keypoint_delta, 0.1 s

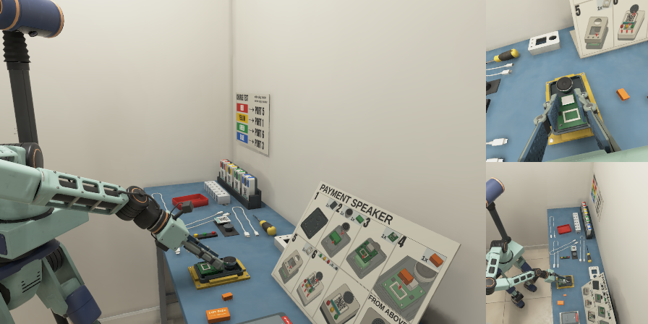R -85 475 880, 69 67 26, 36 0 -93, 34. Base. Camera 1348, 0 22 98, 100 0 0

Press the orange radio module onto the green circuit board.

R500494500500500500500500500
